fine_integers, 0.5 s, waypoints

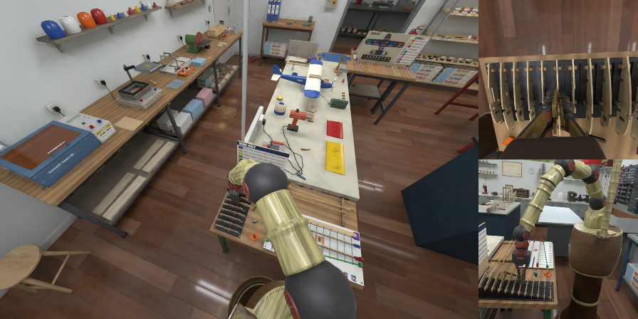R 389 514 64, 0 0 -100, 96 27 0, 2. Base. Camera 39 244 1039, 51 36 -78, 58 -82 0
38928,51361,6408,18942,25052,67,234,0,0,0

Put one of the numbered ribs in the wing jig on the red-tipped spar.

38985,51116,9639,19170,24897,9,35,-8,-9,1
